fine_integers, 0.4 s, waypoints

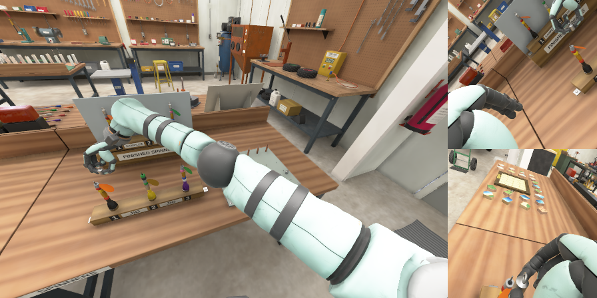R 542 193 197, -38 16 -91, 40 92 0, 3, tips 15 26 90, 15 47 92, 6 37 56. L 307 402 317, 0 0 -100, -100 0 0, 81, tips 13 10 103, 18 -89 104, 3 -90 105. Base. Head -20 32. Camera 153 -27 550, 72 -30 -63, -34 -94 5
54215,19336,19735,-5611,-26649,-1183,290,1468,2638,9036,1541,4708,9180,551,3669,5618,30724,40218,31748,22182,-22208,17,8060,1268,1032,10331,1783,-8902,10427,345,-8951,10525,0,0,0,-3521,5506

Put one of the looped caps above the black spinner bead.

54235,12938,19857,-4971,-26791,-1023,0,1510,2949,8934,1580,4371,9016,549,3688,5579,30760,40134,31780,22189,-22212,-3,8060,1268,1032,10331,1783,-8902,10427,345,-8951,10525,-5,-1,1,-3519,5507
